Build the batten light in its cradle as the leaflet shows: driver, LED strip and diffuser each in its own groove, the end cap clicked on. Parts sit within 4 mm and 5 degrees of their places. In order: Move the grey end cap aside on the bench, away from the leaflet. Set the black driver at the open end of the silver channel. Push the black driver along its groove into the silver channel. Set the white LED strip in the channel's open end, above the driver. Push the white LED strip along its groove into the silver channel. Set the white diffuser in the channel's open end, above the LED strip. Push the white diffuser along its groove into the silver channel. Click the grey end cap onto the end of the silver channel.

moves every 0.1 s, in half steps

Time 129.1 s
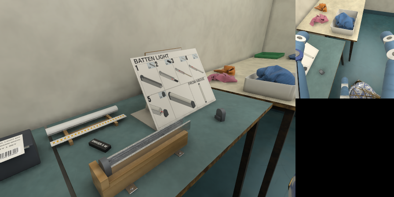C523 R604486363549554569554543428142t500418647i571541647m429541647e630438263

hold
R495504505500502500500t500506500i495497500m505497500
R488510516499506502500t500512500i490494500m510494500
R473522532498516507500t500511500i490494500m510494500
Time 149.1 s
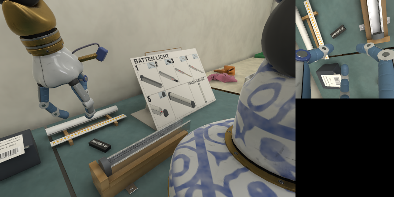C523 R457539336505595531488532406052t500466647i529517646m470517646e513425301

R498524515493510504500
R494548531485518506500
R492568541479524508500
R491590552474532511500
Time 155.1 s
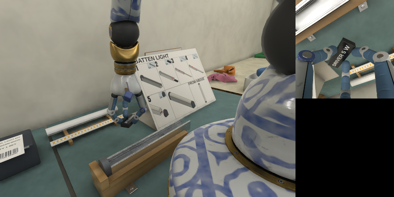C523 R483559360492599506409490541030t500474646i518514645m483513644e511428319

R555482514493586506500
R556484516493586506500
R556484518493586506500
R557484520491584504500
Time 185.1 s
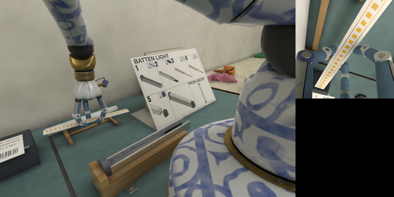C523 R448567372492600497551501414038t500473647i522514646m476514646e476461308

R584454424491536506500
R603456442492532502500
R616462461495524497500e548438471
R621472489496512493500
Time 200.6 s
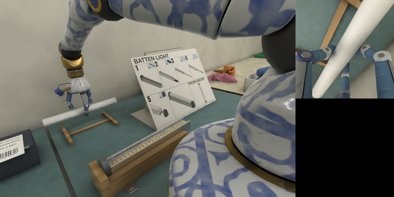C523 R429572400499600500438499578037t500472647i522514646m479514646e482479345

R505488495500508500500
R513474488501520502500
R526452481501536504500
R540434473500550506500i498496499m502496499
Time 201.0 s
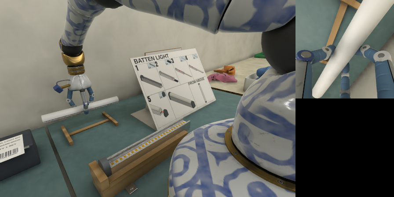C523 R432567398498600501449498586037t500472647i522514646m479514646e483471342

R553416467501560510500
R568408466501566512500
R578408467502568514500
R583412470503566518500
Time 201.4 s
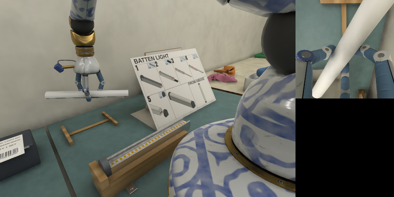C523 R445549392489599505493494600036t500472647i522514646m479514646e493447330

R590416474501562520500e576404435
R595420477501560520500e585414438
R601428482499560521500e595424446
R606436487500560523500
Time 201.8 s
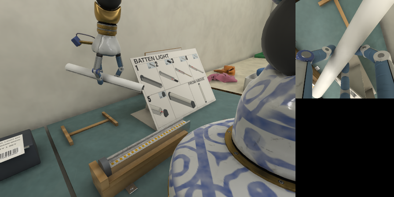C523 R464532387477596514538496592036t500472647i522514646m479514646e511428318

R613444491498558523500
R614452495495556522500
R618462502493558520500
R619474506491560519500
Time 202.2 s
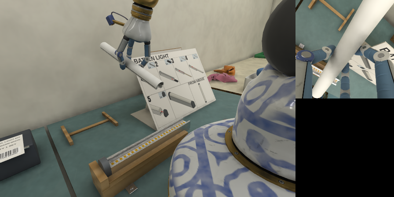C523 R488522386468592523572508569036t500472647i522514646m479514646e536418310

R623488511488560516500
R622500516485560512500
R620518522481562507500t500505498i499497499m501496499
R613532528478562504500
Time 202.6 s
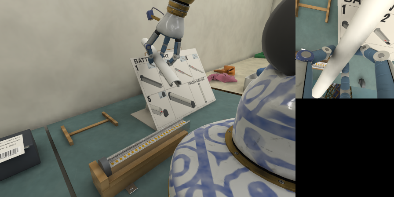C523 R513522388469591527593522530036t500472647i522514646m479514646e549416308

R606548532478562502500
R602558535477560500500i497497499m503497499
R596570537476558496500
R591578538476558494500
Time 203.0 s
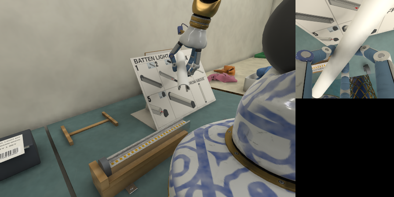C523 R535534394480595522596524484036t500472647i521514646m479514646e533420321

R584582538478556493500
R579586535478554493500
R575590532479554491500
R568592530480552489500
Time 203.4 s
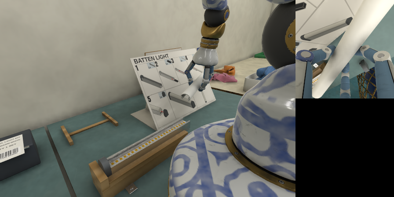C523 R552552401491599511582514444036t500472647i521514646m479514646e521436345

R553582521483546490500
R536570511487536491500
R517548502492524494500
R504528493497512497500
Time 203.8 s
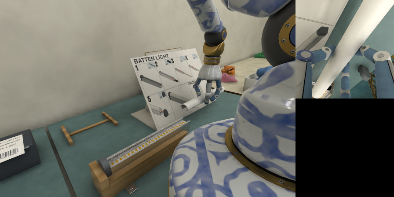C523 R561567404499600502564502423036t500472647i521514646m479514646e518451359

R498512492499506498500
R499504496
R498502499
hold
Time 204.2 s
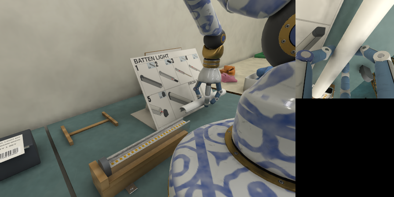C523 R561569403500600502562502421036t500472647i521514646m479514646e517452360

hold
hold
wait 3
R504498491
R505498480
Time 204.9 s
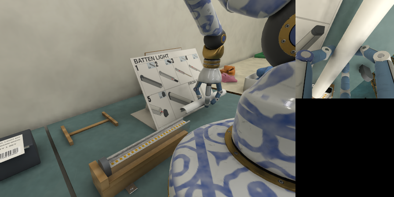C523 R561569401500600502562502422036t500472647i521514646m479514646e517451359

R508498467502500499500
R508498461
R508498467
R507498478
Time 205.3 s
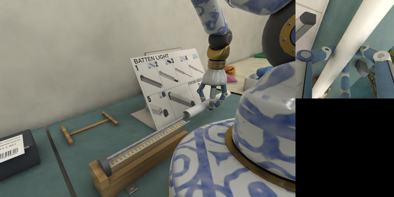C523 R562568395500600503562502422036t500472647i521514646m479514646e519447357

R505500486
hold
R501500498
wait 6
R498500499
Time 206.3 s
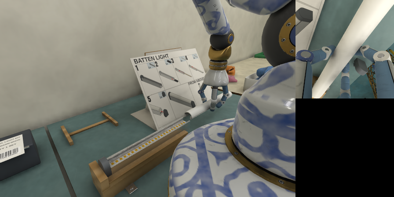C523 R563569393500600502562502422036t500472647i521514646m479514646e519447357

R495502495500498500500
R492502494
R492504492
R492504492
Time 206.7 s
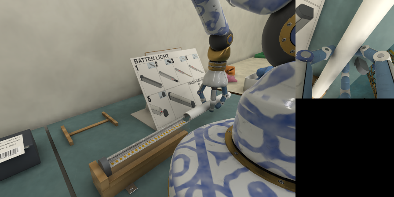C523 R562569392500600503563502422036t500472647i521514646m479514646e519447356

R494504491
R494502493
R492500494
R490498494
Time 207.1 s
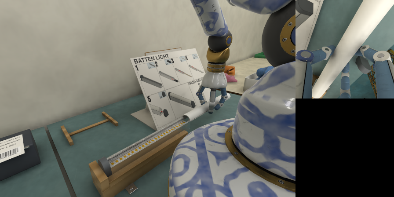C523 R560570391500600502563502422036t500472647i521514646m479514646e518446355

R490498492
R492500492
R492500492
hold
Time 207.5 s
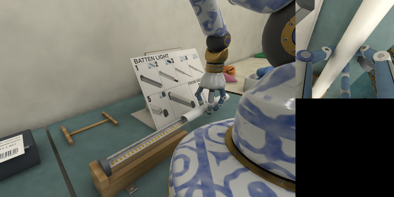C523 R558570389500600502563502422036t500472647i521514646m479514646e517445354

R498498499
hold
hold
R490500492
R477500481
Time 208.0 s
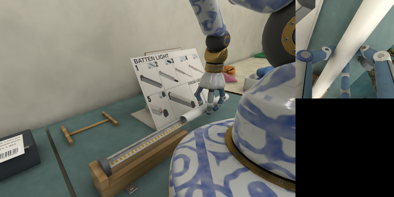C523 R557570388500600502563502422036t500472647i521514646m479514646e517445353

R463500470
R455500462
R450500459
R450498459501500502500
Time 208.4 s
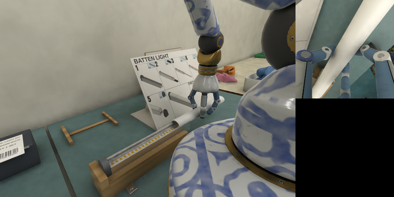C523 R549570381500600503563502422036t500472647i521514646m479514646e513441347

R460498465
R471500475500500500500t500504499i498497499m502497499
R484500488t500502499i500498499m500498499
Rt500499499i504500500m496500500
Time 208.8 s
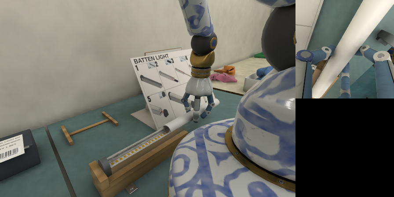C523 R542570376500600503563503422036t500472647i521514646m479514646e511439342

Rt500497500i506502501m494502501
Ri506502501m494502501
R500500500t500498501m495502501
R500498500t500498500i503501500m496501500
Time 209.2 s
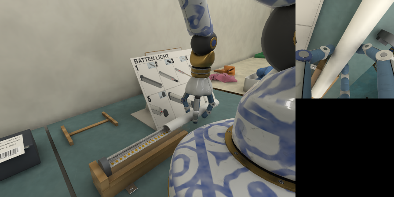C523 R542570376500600503563503422046t500469647i527516646m473516647e511439342

R500488500t500494500i505503500m494503500
R500472500
R502454499m497502500
R505442503499500502500
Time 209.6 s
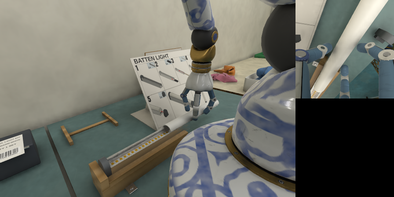C523 R542564376500600503563503422057t500463647i531518647m468518647e512435337

R514454515497500511500
R528470530495500520500
R548480549494500531500
R562482564492498539500
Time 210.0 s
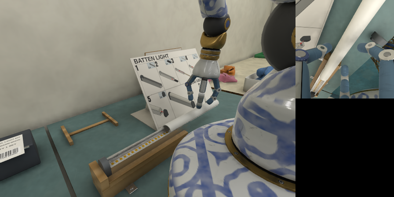C523 R547557382486599500562509422058t500463647i532518647m468518647e520434341

R571484572491498546500
R573484574492500548500
R570484569491500546500
R561486558494500541500
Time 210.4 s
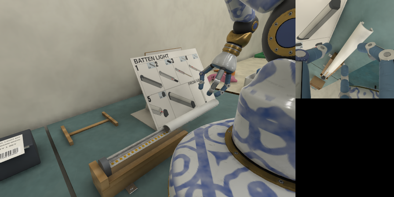C523 R561553396455589493558523422058t500463647i532518647m468518647e539445362

R545498544496500532500
R528512528497500521500
R509528512499500511500
R496534499
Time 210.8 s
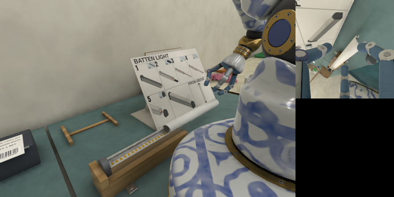C523 R567555403441580490553530421058t500463647i532518647m468518647e552455370

R484526488
R476510479
R469500477
R466500472
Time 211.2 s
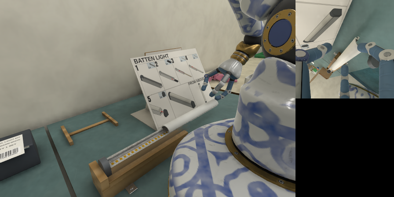C523 R563558399441580491553530421058t500463647i532518647m468518647e549454370

R456500466e469478483
R447500456e463476479
R440500452e462470475
R439500450e466470472
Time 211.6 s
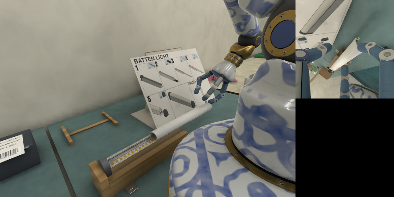C523 R552558391441580491553530421058t500463647i532518646m468518647e542449365

R439500450
R440500452
R440498452
R440500452
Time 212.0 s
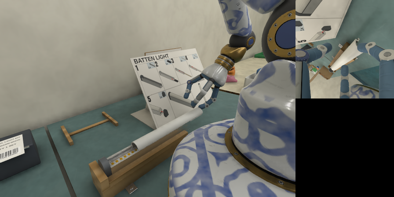C523 R539558380441580491553530421058t500463647i532518646m468518647e536442359

R442500453
R450500459
R463500468
R474500480501500502500
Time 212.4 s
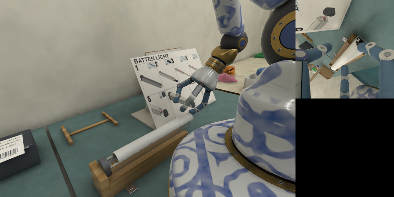C523 R529559372441580491553530421058t500463647i532518646m468518647e532438353

R482498486
R485498490
R492500494
hold
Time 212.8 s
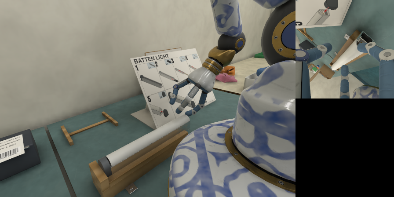C523 R526558369441580491553531421058t500463647i532518646m468518647e531437351

R500500500
hold
R500498500
R510494508
R523490517
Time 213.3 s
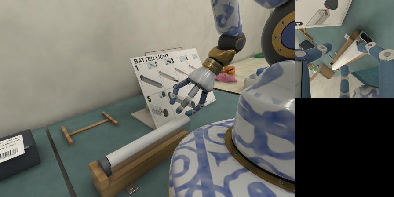C523 R527558370441580491553531421058t500463647i532519646m468518647e532437351

R538486527501498498500
R549486530502496493500
R557496522510490485500
R562510509518482475500
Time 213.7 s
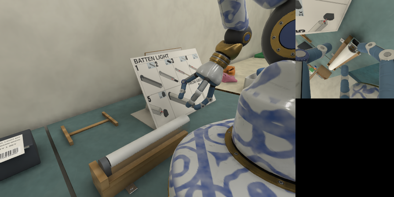C523 R537556375445583492558530424058t500463647i532519646m468518647e534437352

R576522499523472463500
R592528497523464453500
R601524500522458449500
R600518503518458450500
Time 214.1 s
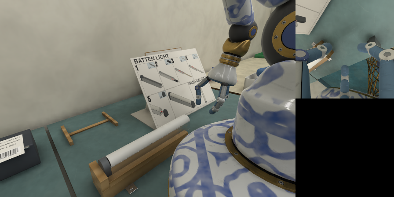C523 R555561375474596496581520445058t500463647i532519646m468519647e533435350

R585516502513466455500
R563518502507474465500
R537524501504484476500
R516528500
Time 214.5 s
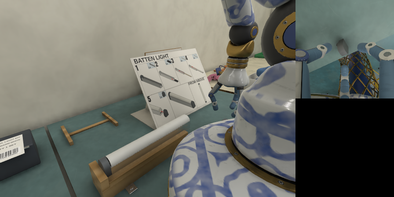C523 R569564376497600499593503463058t500463647i532519646m468519647e531436350

R504518499501498496500
hold
hold
R500500500
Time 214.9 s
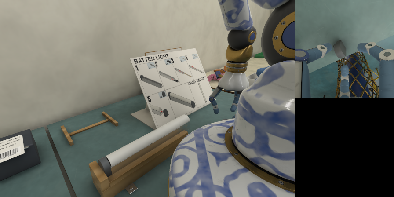C523 R571567376500600500593500464058t500463647i532519646m468519647e531437352

R500502500
R500506494500506500500
R501512489500510500500
R500528492
